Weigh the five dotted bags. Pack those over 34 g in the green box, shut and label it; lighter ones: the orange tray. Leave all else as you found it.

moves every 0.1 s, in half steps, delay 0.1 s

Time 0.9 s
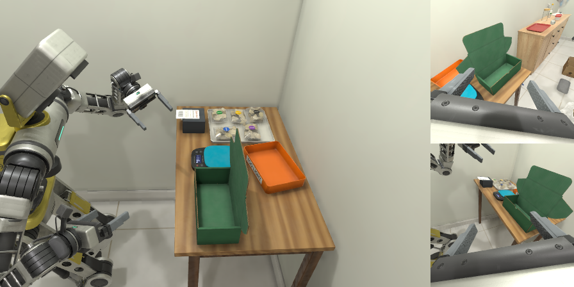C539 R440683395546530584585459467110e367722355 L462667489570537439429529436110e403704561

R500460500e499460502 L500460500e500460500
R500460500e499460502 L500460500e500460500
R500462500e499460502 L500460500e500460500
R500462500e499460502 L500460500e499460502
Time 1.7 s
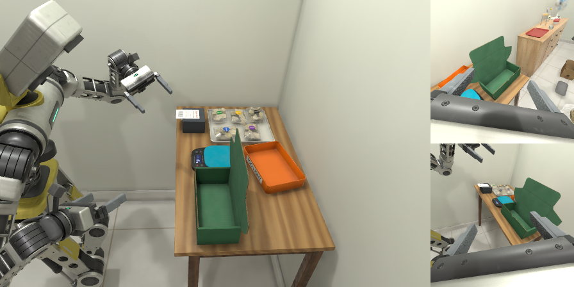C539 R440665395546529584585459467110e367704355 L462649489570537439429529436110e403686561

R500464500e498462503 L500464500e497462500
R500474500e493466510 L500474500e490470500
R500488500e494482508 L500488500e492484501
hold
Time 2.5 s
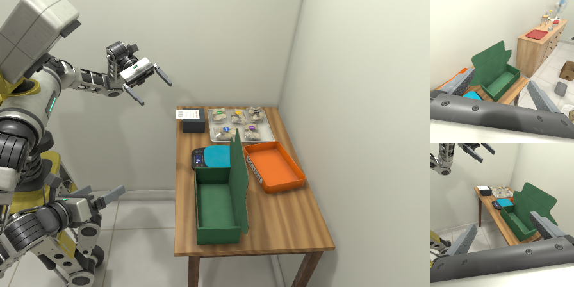C539 R440659395546529584585459467110e366695356 L462642489570537439429529436110e401678561

L480552453511502523500
L474566441513502527500
L470574440513500530500
L466578442515498531500
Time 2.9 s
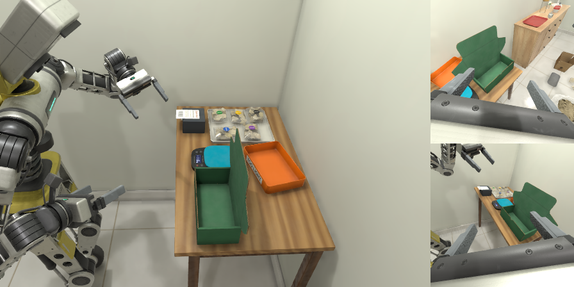C539 R440659395546529584585459467110e366695356 L457654479562553442424521438110e406678557

L465580447516498532500
L461584456513498532500
L459586467512496531500
L465578477510496527500e495528469
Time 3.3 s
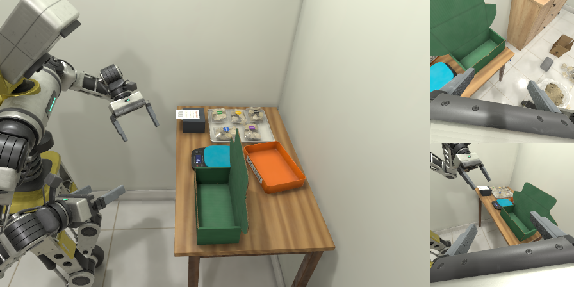C539 R440659395546529584585459467110e366695356 L449672468548572450422509438110e412680549

L473564483509498522500
L478548489507498518500
L486534495503498512500
L492518497
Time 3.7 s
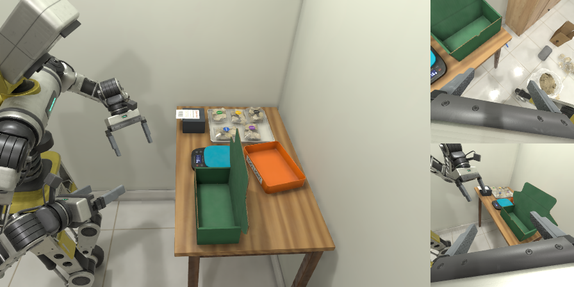C539 R440659395546529584585459467110e366695356 L444685465538581455423501437110e410685544

hold
L500500500
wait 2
B500500501
B500500503
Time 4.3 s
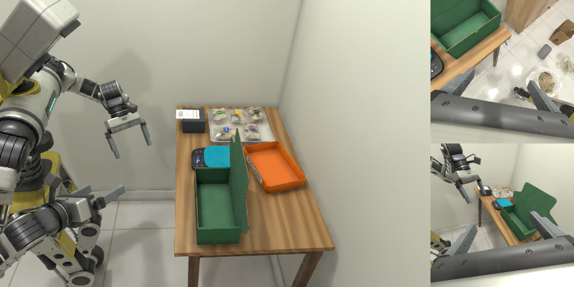C539 R440659395546529584585459467110e366695356 L443686464537582455423500437110e409686544

B500500505
B500500507
B500500509
B500500511
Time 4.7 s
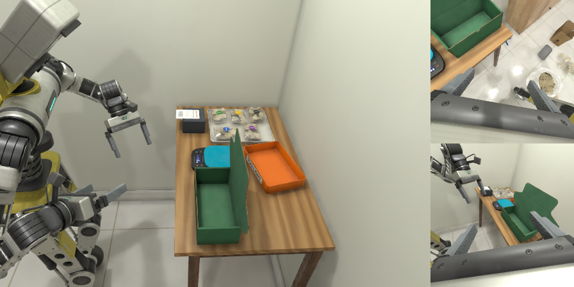C539 R441659397545529584586459469110e367695356 L443686466537582456424500435110e408686545

L500500500502500501500 B500500513
B500500514
B500500515
B500500516
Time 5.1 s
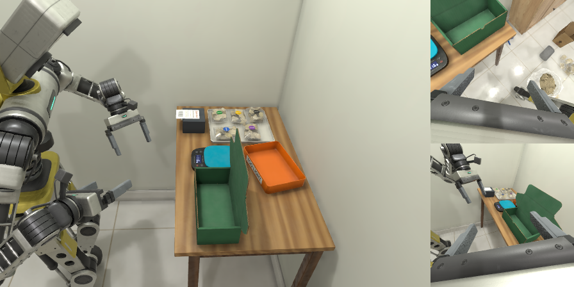C539 R444659400541529586587459472110e371695356 L443686469539582458426500432110e405686546

B500500517
B500500517
B500500517
B500500517
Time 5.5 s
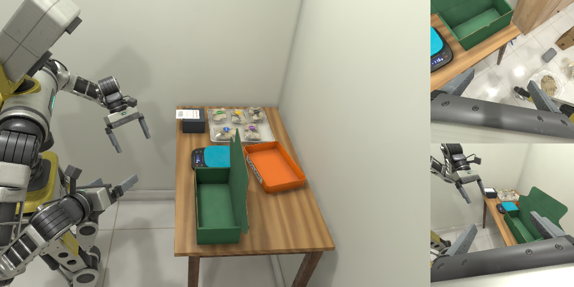C539 R446659405537529588588459477110e376695357 L442686474541582460430500429110e400686548

B500500516
B500500515
B500500514
B500500513
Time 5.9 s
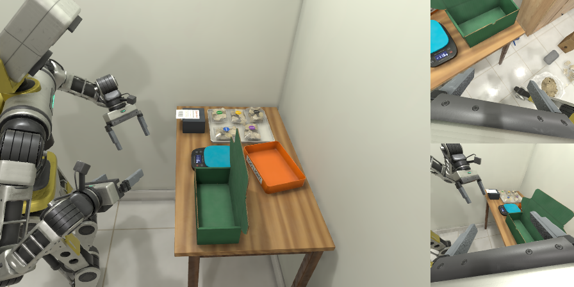C539 R449659409533529590589459481110e381695358 L441686478543582462433500425110e396686550

B500500512
B500500510
B500500508
B500500506
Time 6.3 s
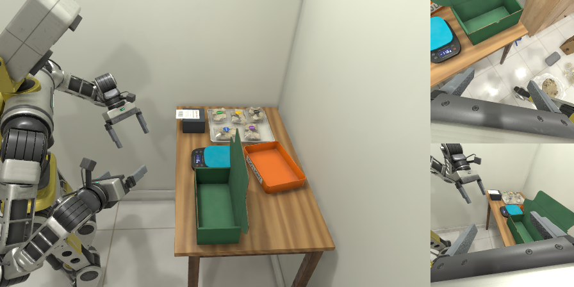C539 R450659412529529591590459484110e384695359 L440686480544582464436500423110e392686552

B500500504
hold
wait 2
B500500501
B500500503
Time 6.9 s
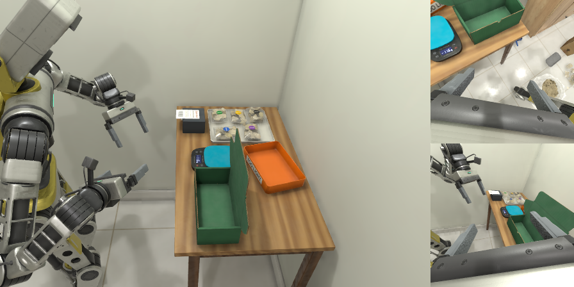C539 R451659413529529591590459485110e386695359 L440686481544582464437500423110e391686552

B500500503
B500500503
B500500503
B500500504
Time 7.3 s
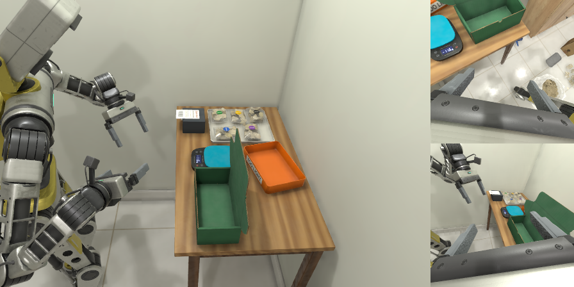C539 R451659414528529591590459486110e386695360 L439686482545582464438500422110e390686552

B500500505
B500500506
B500500506
B500500506
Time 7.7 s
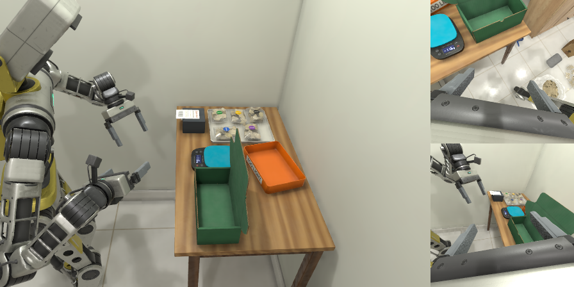C539 R452659415526529592590459487110e388695360 L439686483545582465439500421110e389686553

B500500506
B500500507
B500500507
B500500508
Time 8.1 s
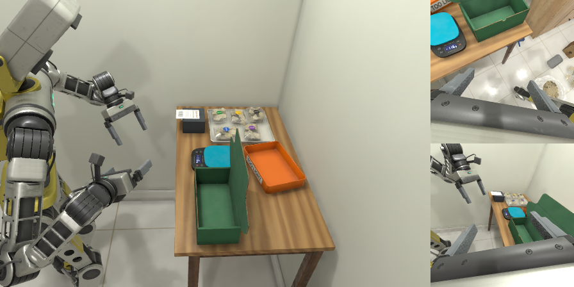C539 R452659417524529592591459489110e390695361 L438686485546582466440500420110e387686553

B500500508
B500500508
B500500508
B500500509
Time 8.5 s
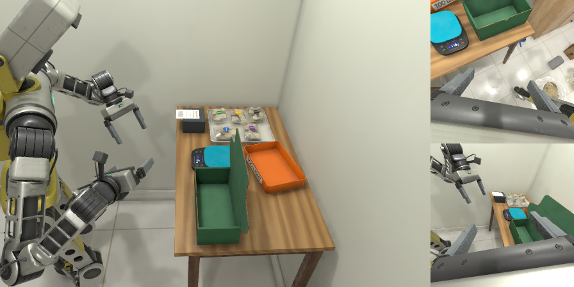C539 R453659419522529593591459491110e392695361 L438686487547582467442500418110e384686554

B500500509
B500500509
B500500509
B500500509
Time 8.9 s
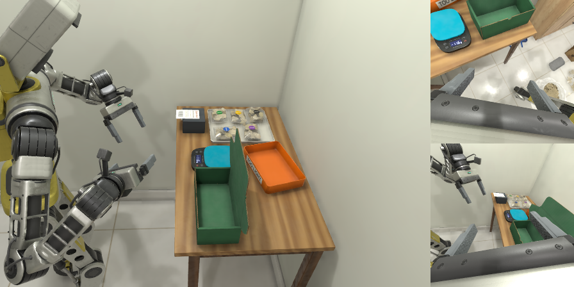C539 R454659422520529594591459494110e394695362 L437686489548582469445500417110e382686555

B500500508
B500500508
B500500509
B500500509
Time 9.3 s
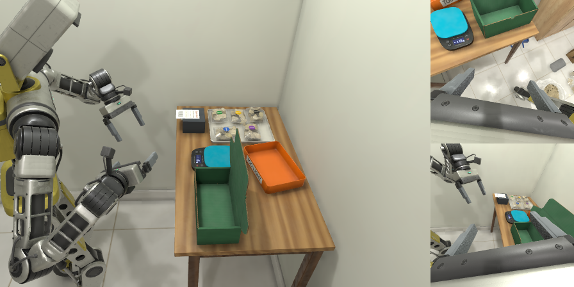C539 R455659425517529594591459496110e397695363 L436686491548582470447500415110e379686555

B500500508
B500500508
B500500508
B500500508
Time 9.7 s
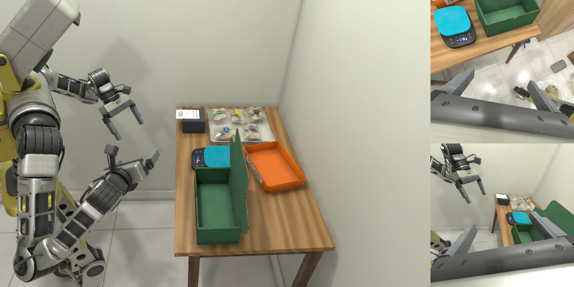C539 R456659427515529594591459499110e399695364 L435686493549582471449500414110e376686556

B500500507
B500500506
B500500506
B500500506
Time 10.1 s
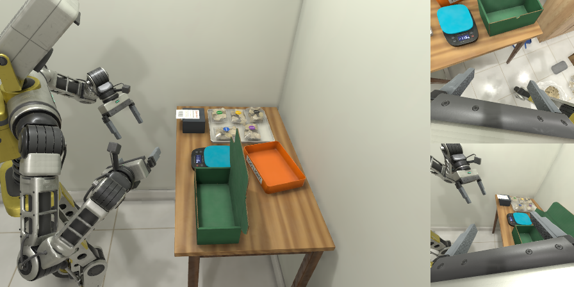C539 R456659429513529595591459500110e401695365 L434686494550582472451500413110e374686556

B500500506
B500500505
B500500504
B500500504
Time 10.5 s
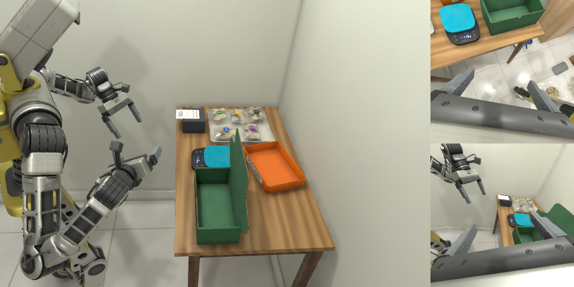C539 R457659431511529595591459502110e403695366 L433686496550582473452500412110e372686556

B500500504
B500500503
B500500502
hold
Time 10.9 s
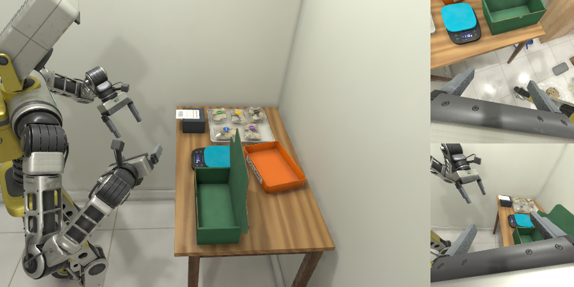C539 R457659432510529595591459503110e404695366 L433686496550582473453500412110e371686556

B500500501
hold
B500500508
B500500520
R499500502 B500500529
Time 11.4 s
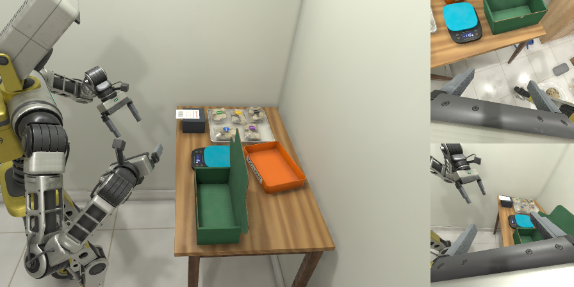C539 R457659433508529595591459505110e405695367 L432686498551582474455500411110e370686556

L499500502 B500500525
B501500511
L501500498 B508500501
B519500499
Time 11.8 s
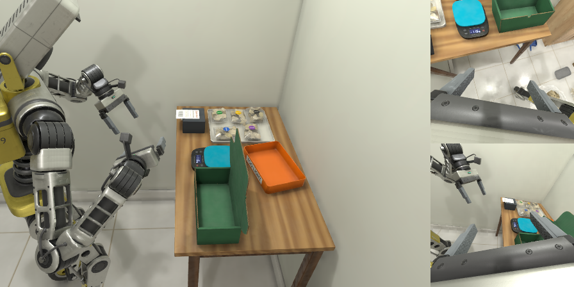C539 R459659439503529596591459510110e410695370 L430686502552582477460500408110e363686557

B532500500
B543500500
B551500500
B557500500
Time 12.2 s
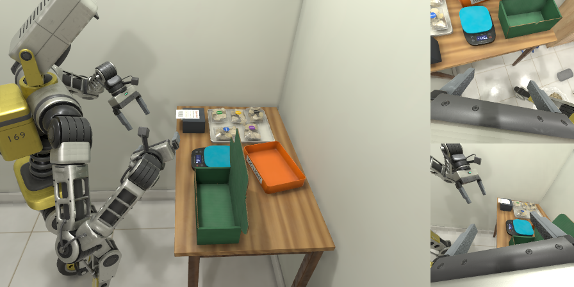C539 R471659448503529596591459510110e420695377 L442686511552582477460500408110e374686565

B562500500
B564500500
B564500501
B561500501
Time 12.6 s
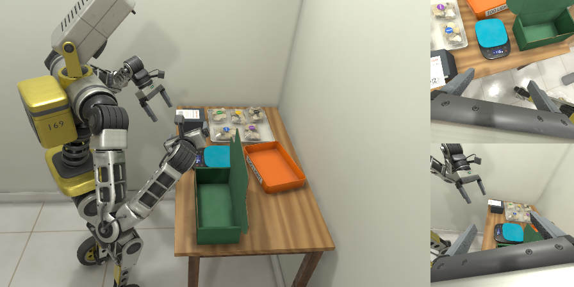C539 R493659465503529596591459510110e442695393 L464686527552582477460500408110e396686580

B555500500
B548500500
B539500500
B528500500
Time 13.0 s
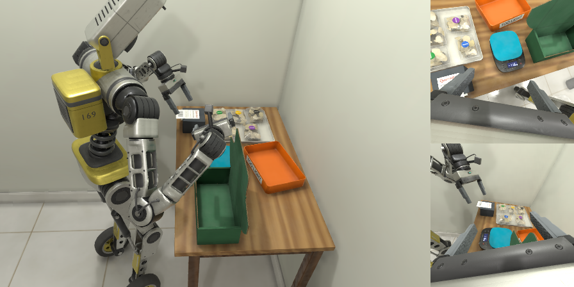C539 R512659479503530596591459510110e462695408 L483686541552582477460500408110e415686595

B517500500
B506500499
B500500493
B499500483
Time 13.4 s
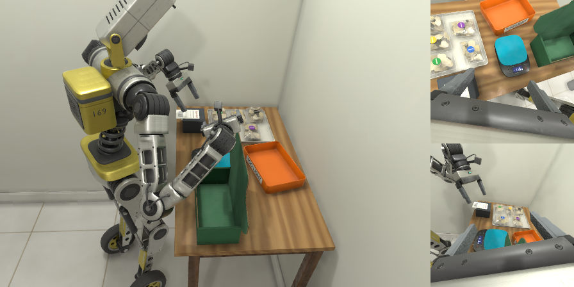C539 R517659482503530595591459510110e469695413 L488686545552582477460500409110e422686600

B500500471
R501500498 B500500460
B500500451
R500500497 L500498497 B500500443
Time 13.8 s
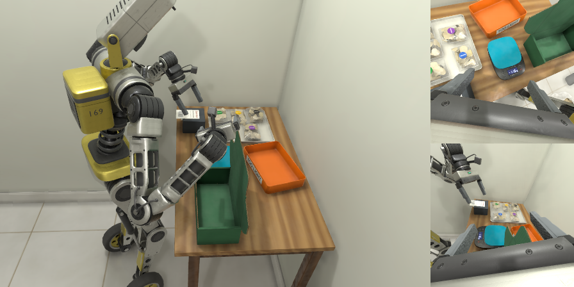C539 R515658472513529595591459501110e461695409 L492686537550582472451500413110e430686599

B501500435
B501500429
B500500426
B500500424
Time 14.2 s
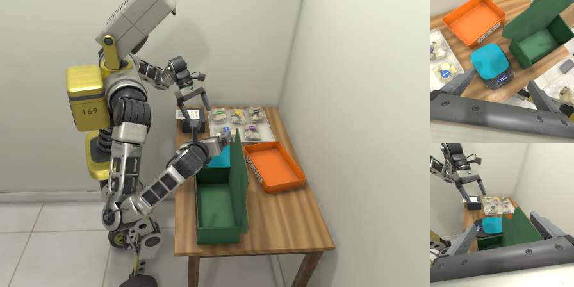C539 R508659453532529590589459482110e444695402 L499686521543582463434500425110e450686595

B500500422
B500500422
B500500425
B500500430
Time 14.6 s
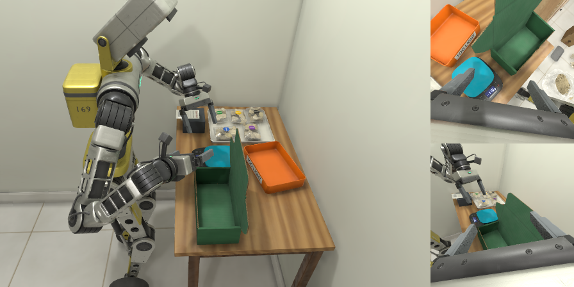C539 R494659433552529580583459461110e420695399 L502686501533582454418500442110e472686584

B500500435
B500500441
B500500449
B500500459
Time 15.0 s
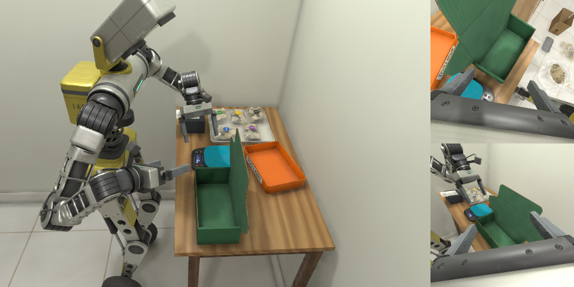C539 R480659419567529569574459446110e400695400 L501686485523582448409500459110e488686571

B500500470
R502500501 B500500480
B500500491
R502500501 L500500503
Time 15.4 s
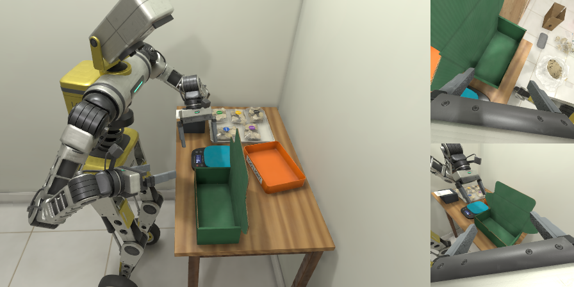C539 R474659414572529563569459440110e391695402 L500686478519582446406500467110e495686564

hold
hold
hold
L507524525498502499500
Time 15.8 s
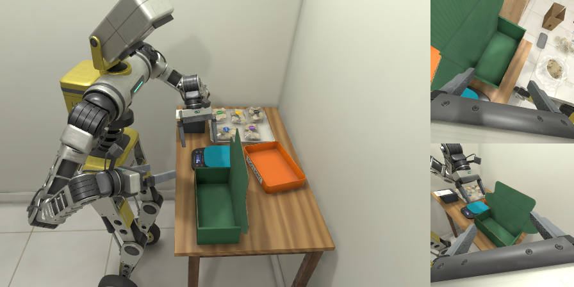C539 R474659414572529563569459440110e391695402 L500686478519582446406500467110e496686564

L513550550498504499460
L514566562497504500460
L512574561497502500460
L508580560498500499460
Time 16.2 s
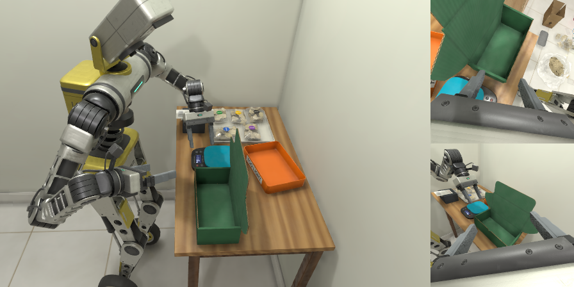C539 R474659414572529563569459440110e391695402 L502697489518581445405500469056e487688579

L504584558498500499460
L500586554500500500470
L496586549
L498578533
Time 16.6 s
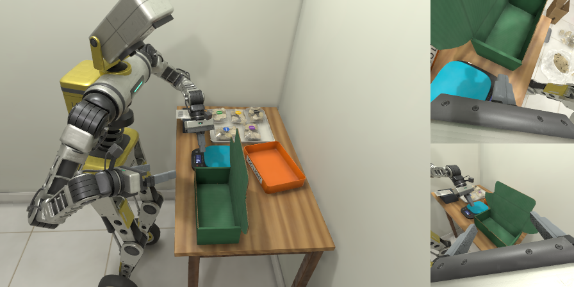C539 R474659414572529563569459440110e391695402 L503716501518581444405500469000e472686597

L499568519
L500552507
L499538502
L500520500
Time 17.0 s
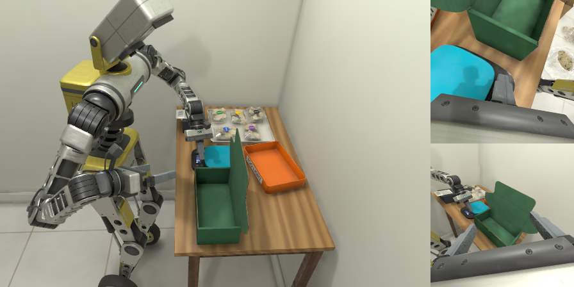C539 R474659414572529563569459440110e391695402 L503729505518581444405500469000e465686602

hold
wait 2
L501504498
L500508497
L500510497
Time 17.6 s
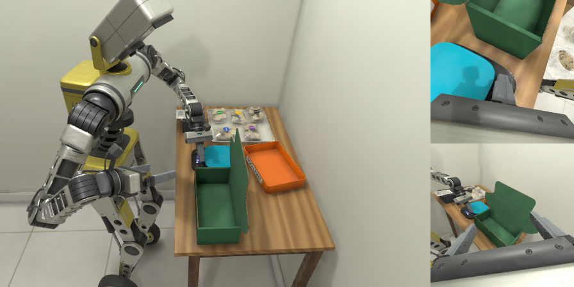C539 R474659414572529563569459440110e391695402 L503731505518581444405500469000e464686601

L500512500
L500512500
L500512500
L500512500
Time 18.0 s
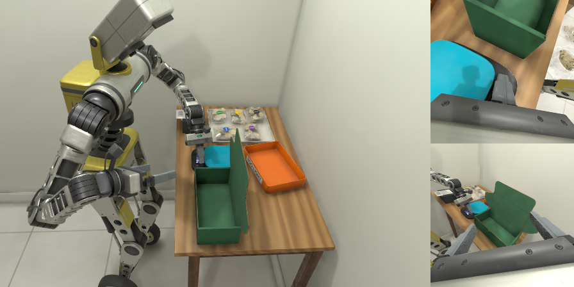C539 R474659414572529563569459440110e391695402 L503734504518581444405500469000e463687601

L500512500
L500512500
L500510500
L500510500
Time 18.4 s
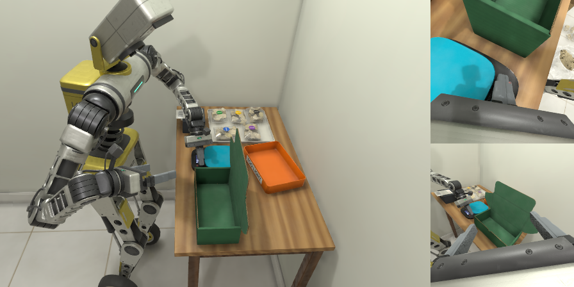C539 R474659414572529563569459440110e391695402 L503736504518581444405500469000e463688600

L500500500
hold
hold
hold
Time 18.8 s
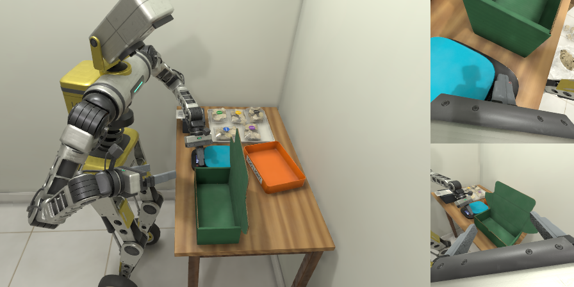C539 R474659414572529563569459440110e391695402 L503736504518581444405500469000e463688600

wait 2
L500488500
L500476500
L502460501
L499452502
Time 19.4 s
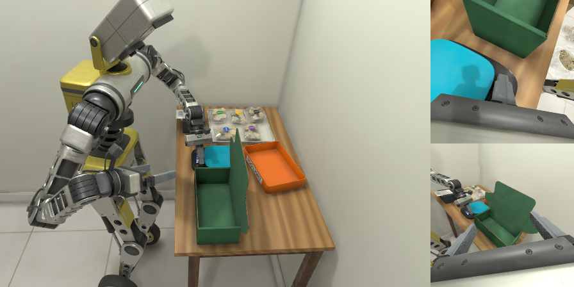C539 R474659414572529563569459440110e391695402 L503734504518581444405500469000e463687601

L500468500
hold
L500500500
hold
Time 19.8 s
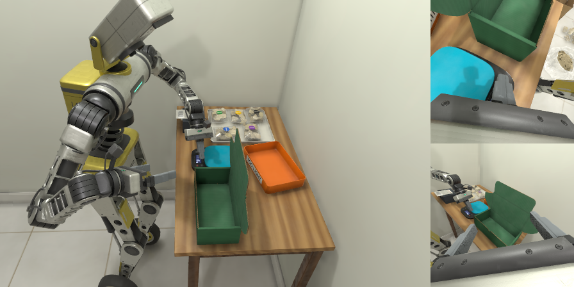C539 R474659414572529563569459440110e391695402 L503727504518581444405500469000e465686602

L502500501500498500500
L510498503502488501500
L521496505502476501500
L527494507502468501500
L529492511503464502500
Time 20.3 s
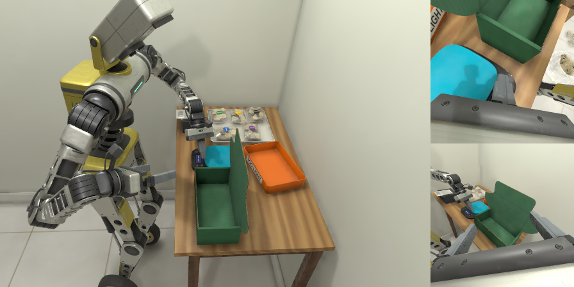C539 R474659414572529563569459440110e391695402 L505727505523581447408500460000e464687601

L532490514503464502500
L533490517504464501500
L531488518503464502500
L532486524503462502500
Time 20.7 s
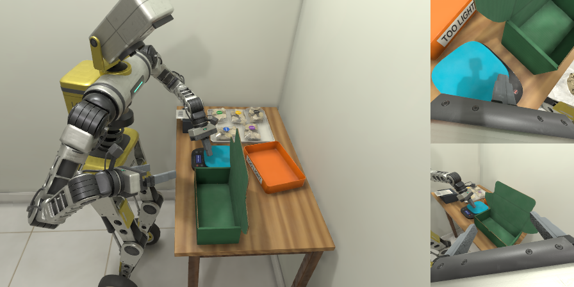C539 R474659414572529563569459440110e391695402 L512725508535583457422500437000e464691597

L534482528503462502500
L537478535503464502500
L540470547505466504500
L543464559505464504500
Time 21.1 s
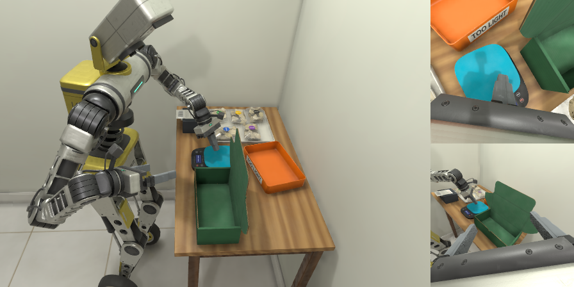C539 R474659414572529563569459440110e391695402 L519721514543585469443500418000e465693594

L541462575505464506500
L538464590506466509540
L531474600504466511540
L523484604503466512540
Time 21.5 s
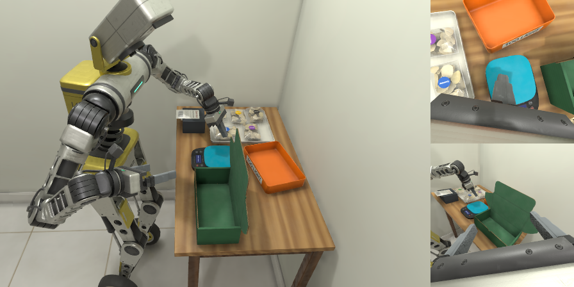C539 R474659414572529563569459440110e391695402 L528713530545588485467501406000e468689597

L511494606502466514540
L506504606502468514540
L503518600502470514521
L501528586500474513500
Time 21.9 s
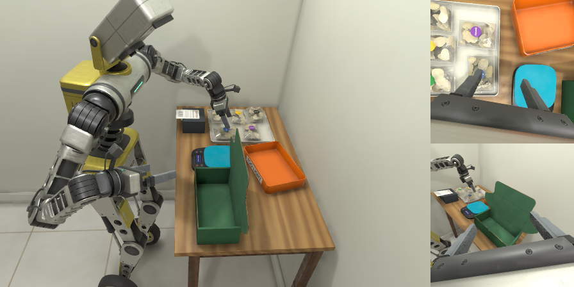C539 R474659414572529563569459440110e391695402 L532711554539592497492500400080e464680607

L500534560500482510500
L501536533501490506500
L500524513
hold
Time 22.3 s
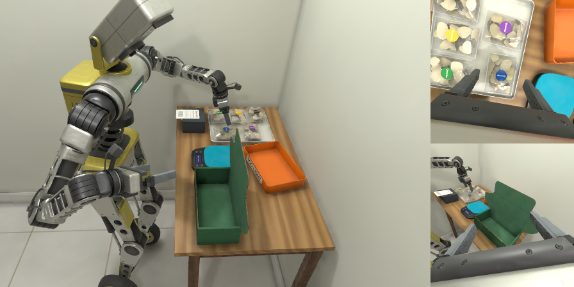C539 R474659414572529563569459440110e391695402 L532718567532595502506500400090e459677611

L500500500500500500500
hold
L500504500
L498524496
L496546492
